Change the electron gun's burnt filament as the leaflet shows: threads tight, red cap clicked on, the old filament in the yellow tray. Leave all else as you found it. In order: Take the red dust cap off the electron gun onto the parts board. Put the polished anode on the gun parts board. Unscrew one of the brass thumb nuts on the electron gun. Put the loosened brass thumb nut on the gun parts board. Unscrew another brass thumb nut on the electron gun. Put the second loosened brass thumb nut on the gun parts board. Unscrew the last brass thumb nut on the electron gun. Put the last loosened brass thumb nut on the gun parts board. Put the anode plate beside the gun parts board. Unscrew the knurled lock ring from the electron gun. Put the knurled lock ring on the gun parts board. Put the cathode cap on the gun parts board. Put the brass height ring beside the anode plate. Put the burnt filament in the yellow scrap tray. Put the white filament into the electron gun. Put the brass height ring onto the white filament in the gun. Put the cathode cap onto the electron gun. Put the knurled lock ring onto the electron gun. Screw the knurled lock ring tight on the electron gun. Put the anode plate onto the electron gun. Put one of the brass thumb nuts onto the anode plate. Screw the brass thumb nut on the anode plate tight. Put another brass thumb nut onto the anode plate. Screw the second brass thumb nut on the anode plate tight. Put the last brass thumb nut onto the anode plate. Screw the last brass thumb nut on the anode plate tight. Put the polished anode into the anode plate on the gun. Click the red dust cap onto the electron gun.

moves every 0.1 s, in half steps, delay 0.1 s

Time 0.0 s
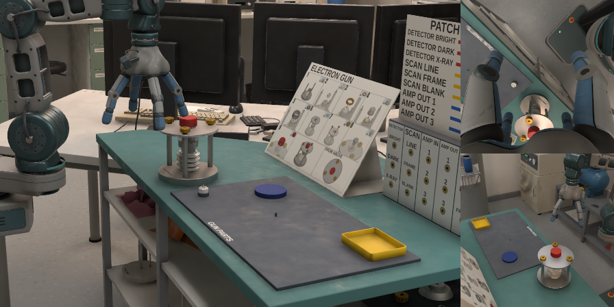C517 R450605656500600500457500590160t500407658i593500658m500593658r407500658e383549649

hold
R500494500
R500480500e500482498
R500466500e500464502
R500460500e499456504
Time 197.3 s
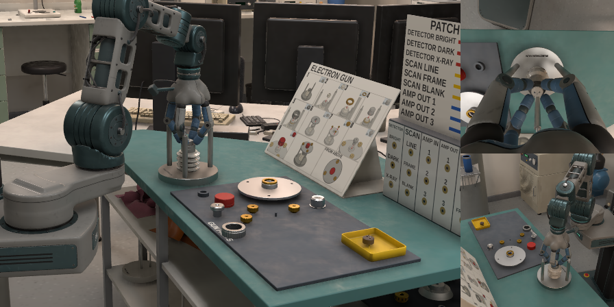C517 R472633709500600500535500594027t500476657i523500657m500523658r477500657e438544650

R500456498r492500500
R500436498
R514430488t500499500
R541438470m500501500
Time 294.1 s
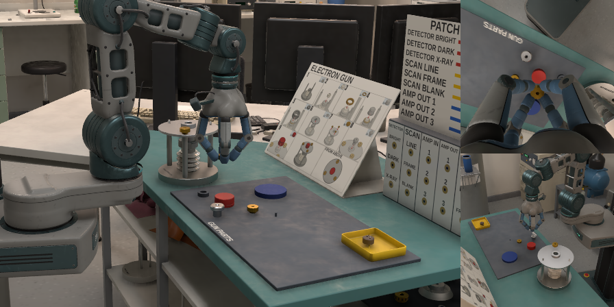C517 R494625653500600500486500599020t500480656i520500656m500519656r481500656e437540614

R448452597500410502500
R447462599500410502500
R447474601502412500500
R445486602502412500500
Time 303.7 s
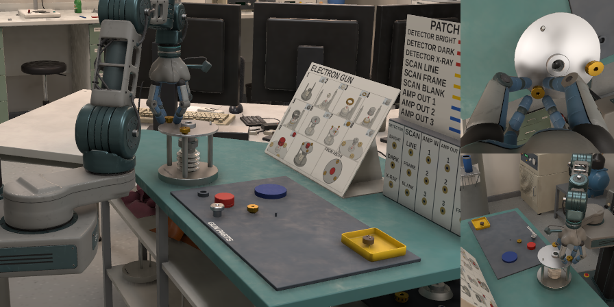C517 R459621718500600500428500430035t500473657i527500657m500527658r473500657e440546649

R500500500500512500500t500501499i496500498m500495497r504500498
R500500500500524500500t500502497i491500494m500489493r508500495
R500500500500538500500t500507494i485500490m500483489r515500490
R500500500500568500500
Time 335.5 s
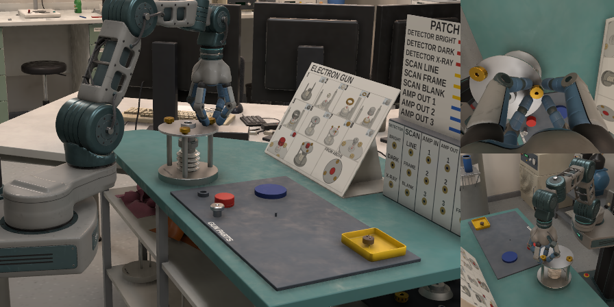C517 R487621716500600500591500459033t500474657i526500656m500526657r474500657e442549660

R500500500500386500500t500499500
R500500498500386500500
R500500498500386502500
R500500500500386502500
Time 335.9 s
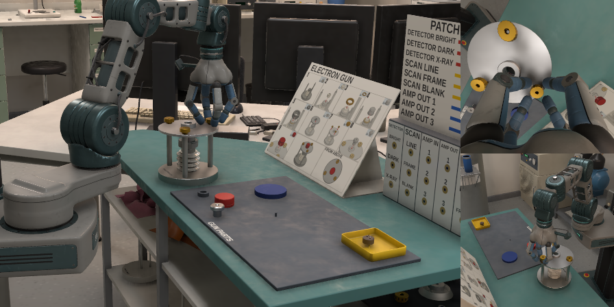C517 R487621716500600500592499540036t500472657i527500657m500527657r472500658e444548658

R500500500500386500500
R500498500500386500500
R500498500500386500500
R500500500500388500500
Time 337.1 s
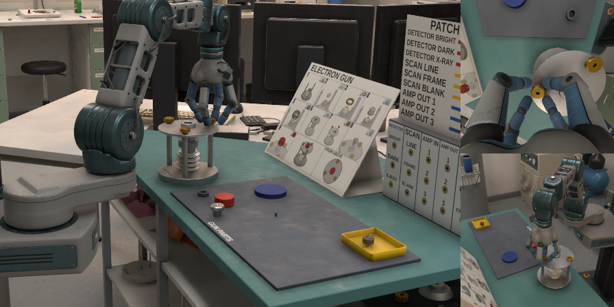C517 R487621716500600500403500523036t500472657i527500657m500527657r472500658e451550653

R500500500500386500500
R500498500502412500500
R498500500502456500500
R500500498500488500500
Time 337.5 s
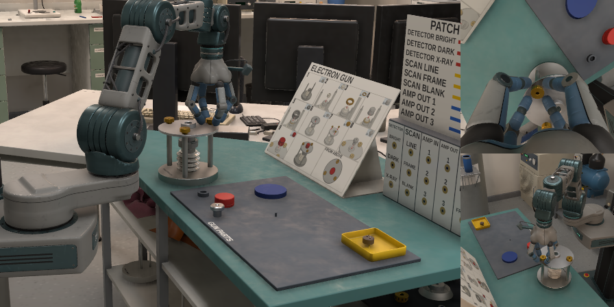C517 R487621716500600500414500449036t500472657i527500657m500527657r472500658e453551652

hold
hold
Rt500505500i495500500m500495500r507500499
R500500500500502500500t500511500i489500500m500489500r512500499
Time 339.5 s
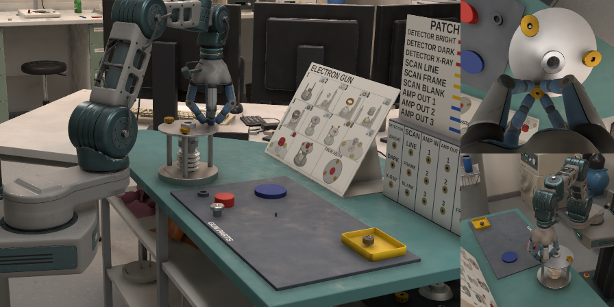C517 R486622716500600500502500600021t500480655i520500656m500520656r480500656e447549656

R502496500500614500500
R502496500500614498500
R502496500500614498500
R502496500500614500500
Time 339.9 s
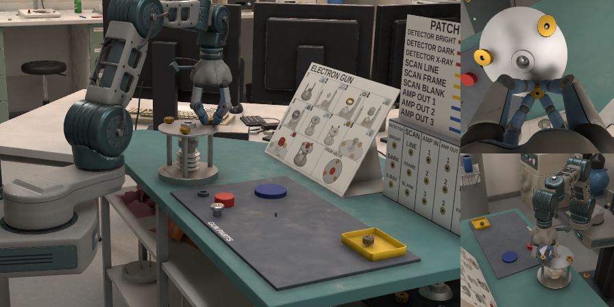C517 R486622716500600500575500566021t500480656i520500656m500520656r480500656e445549657

R502496500500614500500
R502496498500614500500
R502496498500614498500
R502496498500616498500
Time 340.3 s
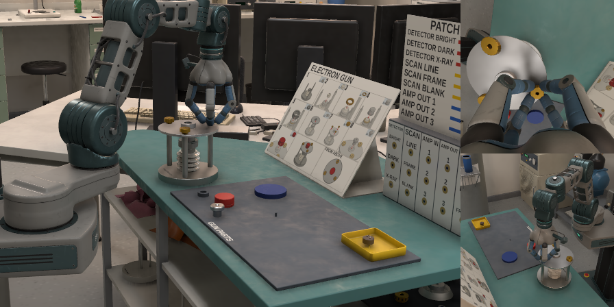C517 R486622716500600500599500488021t500480656i520500656m500520656r480500656e443549659

R502496498500616500500
R502496498500614500500
R502496498500614498500
R502496498500606498500
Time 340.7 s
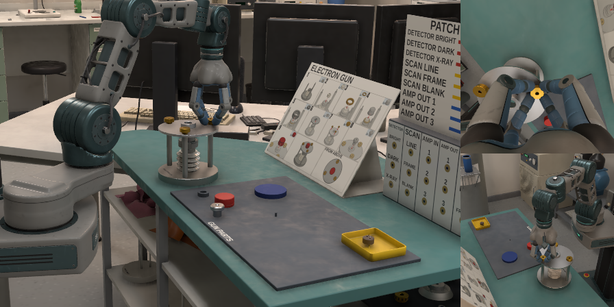C517 R487622716499600500558500418021t500480656i519500656m500520656r480500656e441549661

R502496498500568500500
R500496498500526500500
hold
hold
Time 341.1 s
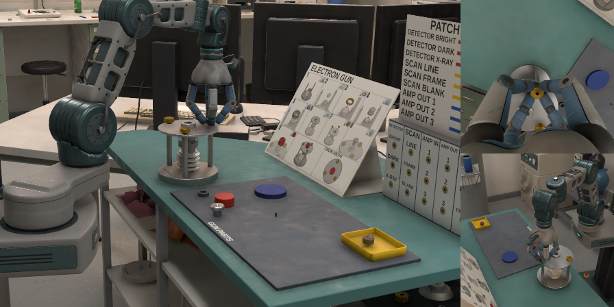C517 R487622716500600500510500401021t500480656i519500656m500520656r480500656e439549662

Rt500505498i490500495m500490495r512500494
R502496498500496500500t500502499i497500498m500496498r504500498
R502496498500478500500t500499500i501500500m500501500r499500500
R500498498500454500500t500497500i503500500m500503500r497500500
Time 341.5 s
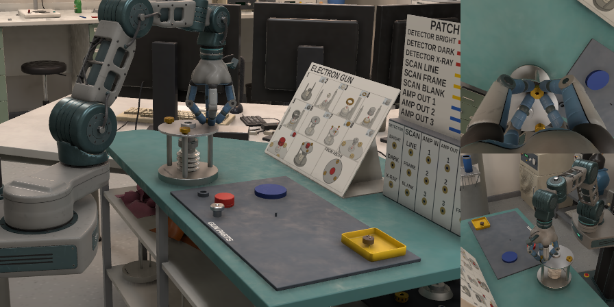C517 R487622716500600500511500401021t500480656i520500656m500520656r479500656e439549662

R500498498500424500500t500497500i504500500m500504500r497500500
R500500500500400500500i503500500m500503500
R500500500500388500500e505498497
R498500500500384500500
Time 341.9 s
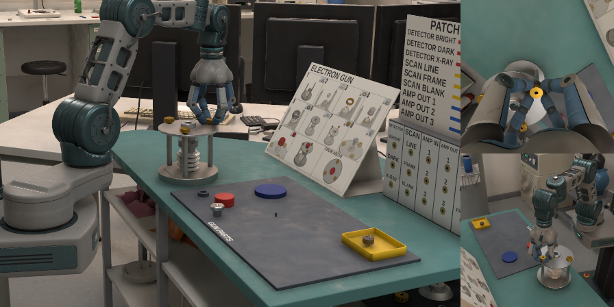C517 R487621716500600500558500419028t500477656i523500656m500524656r476500657e441549661

R498500500500384500500
R500500498500386500500t500499500i502500500m500501500r499500500
R502500498500386502500t500497501i503500501m500502501r498500501
R500500500500386500500i503500501
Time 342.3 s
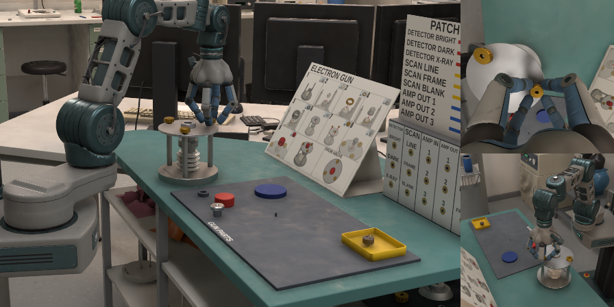C517 R487621716500600500599500489029t500476656i524500656m500524656r475500657e442548659

R500500500500386500500i503500501m500502501r498500501
R500500500500386500500t500499501i502500501m500502501r498500500
R500500500500386500500t500499501
R500500500500386500500
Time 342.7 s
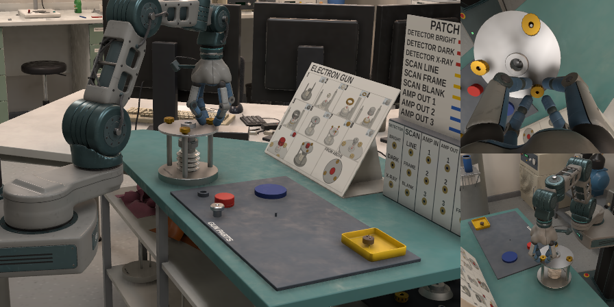C517 R487621716500600500575500566034t500473657i527500657m500526657r473500657e445548657

R500498500500386500500m500501500r499500500
R500498500500388500500
R500500500500388500500
R500500500500386500500
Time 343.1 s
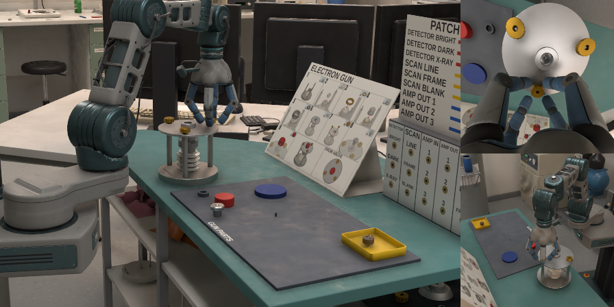C517 R487621716500600500501500600036t500472658i527500657m500527657r472500657e447549655

R500500498500386500500
R500500498500386500500
R500500500500386500500
R500500500500386500500
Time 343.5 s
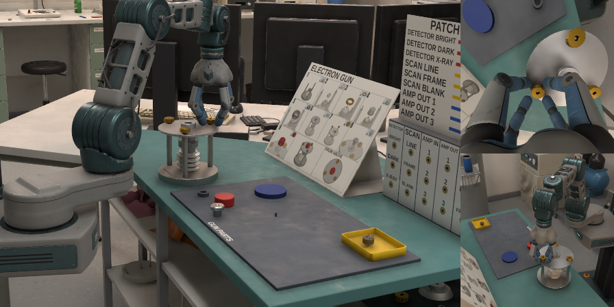C517 R487621716500600500427500568036t500472658i527500657m500528657r472500657e450550654

R500500500500386500500
R500500500500386500500
R498500500500386500500
R500498500500394500500
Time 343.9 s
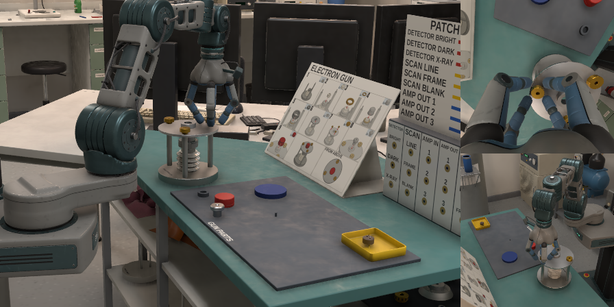C517 R487621716500600500400500492036t500472658i527500657m500528657r472500657e452551653

R500498498502432500500
hold
R500500500500496500500
hold
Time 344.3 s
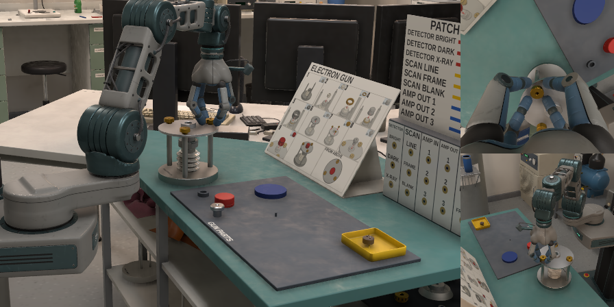C517 R487621716500600500417500444036t500472658i527500657m500528657r472500657e453551652

hold
hold
Rt500512499i489500500m500488500r511500500
R500500500500502500500
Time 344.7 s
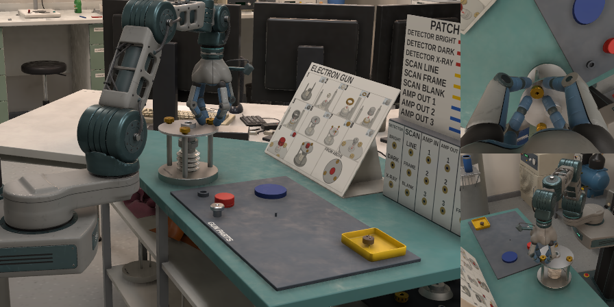C517 R487621716500600500417500444036t500473658i527500657m500528657r472500657e453551652

R500500500500508500500t500503500i495500500m500495500r506500500
R500500500500514500500t500502498i496500497m500495496r504500497
R500502500500522500500t500506496i490500494m500488493r511500494
R500500500500538498500t500510494i487500492m500485491r514500492
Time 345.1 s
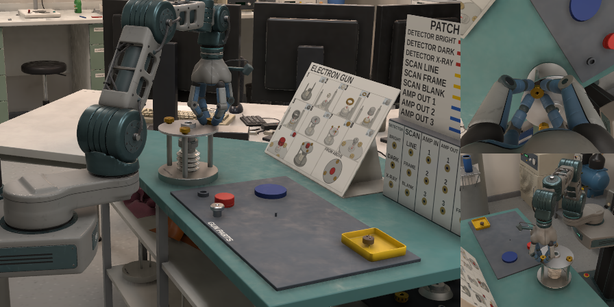C517 R487621716500600500413499450023t500479657i521500657m500522657r478500657e453551652

R500498500500568498500t500508496m500486493
R500498500500598500500t500508496i487500494m500486493r513500493
R500498500500612500500t500509496i486500493m500485492r514500493
R500498500500614500500e486492510
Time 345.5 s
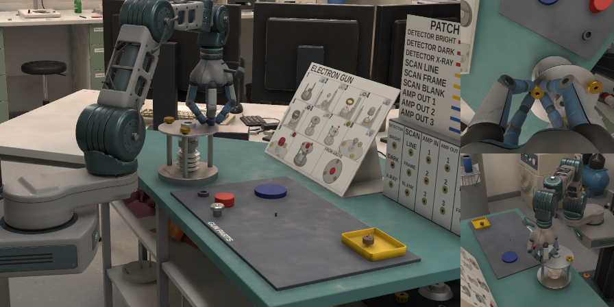C517 R487622716500600500400500503021t500481656i520500656m500520656r480500656e452551653

R500498500500614500500
R502498500500614500500
R502498500500614500500
R502498500500614500500
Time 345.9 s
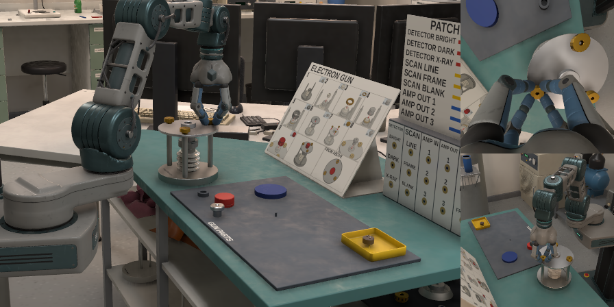C517 R487622716500600500435500576020t500481656i520500656m500520656r480500656e449549654

R502498500500614500500
R502498500500614500500
R502498500500614500500
R502498500500614500500
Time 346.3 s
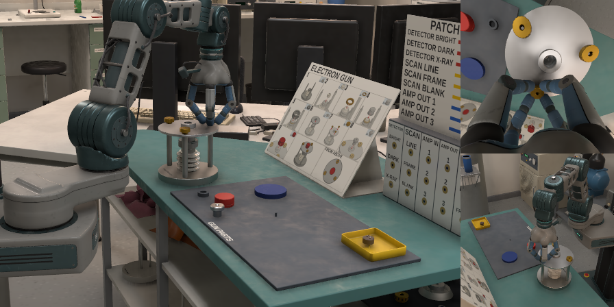C517 R486622716500600500512500599020t500481656i520500656m500520656r480500656e447549656

R502498500500616500500
R502498500500616500500
R502498500500614500500
R502498500500614500500
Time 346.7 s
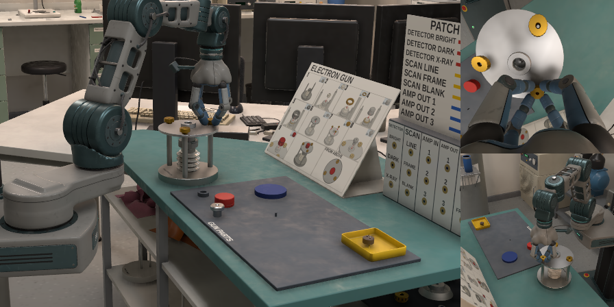C517 R486622716500600500582500557020t500481656i519500656m500520656r480500656e445548657

R502498498500614500500
R502498498500614500500
R502498498500614498500
R502498498500614498500
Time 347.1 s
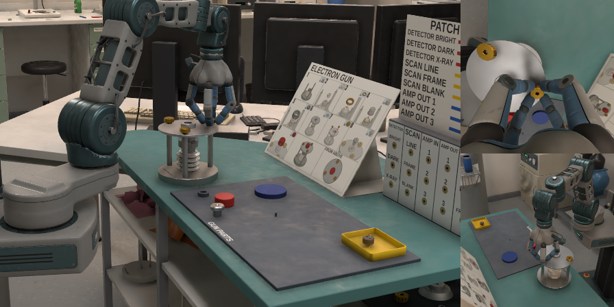C517 R486622716500600500598500478020t500481656i519500656m500520656r480500656e443548659

R502498498500614500500
R502498498500614500500
R502496498500614500500
R502496498500608500500
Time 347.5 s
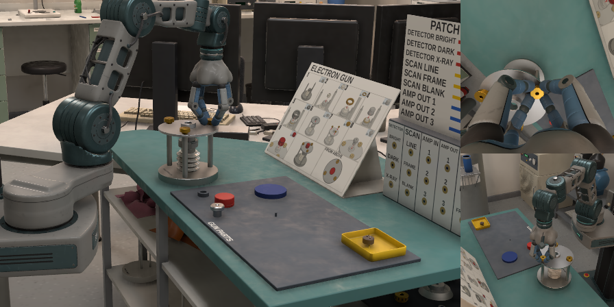C517 R487622716500600500549500413020t500481656i519500656m500520656r480500656e440549661

R500498498500568500500
R500498498500526500500
hold
hold
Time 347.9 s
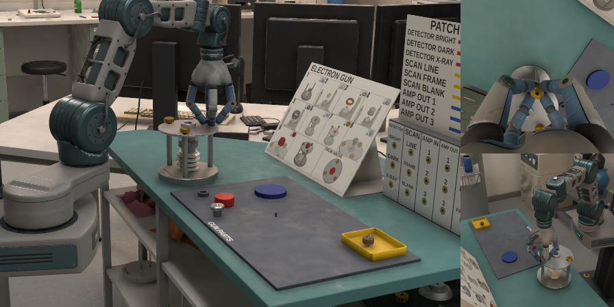C517 R487622716500600500510500401020t500481656i519500656m500520656r480500656e439549662

Rt500507497i490500495m500489495r511500495
R500496498500494500500t500502499i497500498m500496498r504500498
R500496498500478500500t500499500i501500500m500501500r499500500
R500498498500456500500t500497500i503500500m500503500r497500500
R500498498500424500500t500496500i504500500m500504500r496500500e500500500
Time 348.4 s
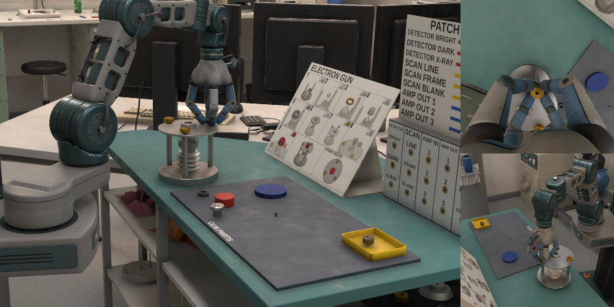C517 R487622716500600500517500401023t500480656i520500656m500521656r478500657e440549661

R500500500500398500500
R498500500500388500500m500502500
R500500500500386500500t500498500i502500500m500501500r499500500
R500500500500386500500t500497501i503500501m500502501r498500501
